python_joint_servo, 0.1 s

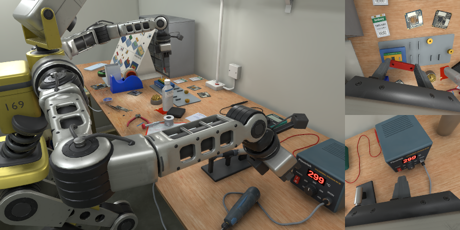R joints 102 97 -102 96 -99 52 12, 456 -562 69, 63 -11 -77, -17 -99 0, 0. L joints 99 36 -88 71 94 -94 17, 555 218 110, 6 -5 -100, -33 -95 2, 63. Torso joints 230. Base. Camera 9 -834 460, 43 78 -46, 87 -49 -2
right.servo_j([1.783, 1.687, -1.772, 1.684, -1.729, 0.900, 0.215])
right.gripper.move(0.000)
left.servo_j([1.720, 0.622, -1.536, 1.247, 1.648, -1.646, 0.303])
left.gripper.move(0.063)
torso.move(0.230)
base.move(0.000, 0.000, 0.000)

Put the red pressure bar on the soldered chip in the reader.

right.servo_j([1.782, 1.687, -1.773, 1.684, -1.730, 0.897, 0.216])
left.servo_j([1.736, 0.615, -1.562, 1.174, 1.651, -1.703, 0.479])
left.gripper.move(0.057)
